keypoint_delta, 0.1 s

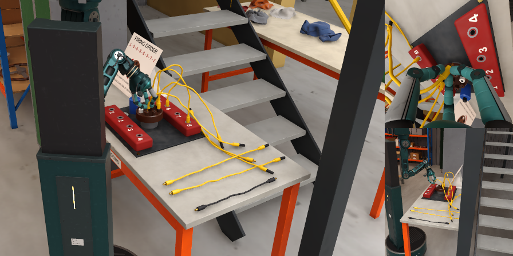R -137 919 1785, 28 95 17, -89 19 42, 11, tips 0 -18 152, 10 6 150, -11 6 151. Base. Camera 1952, 3 50 87, 100 -6 0

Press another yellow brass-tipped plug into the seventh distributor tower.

R496518529516483535537481525t500516492i486492491m518488488 B500500500
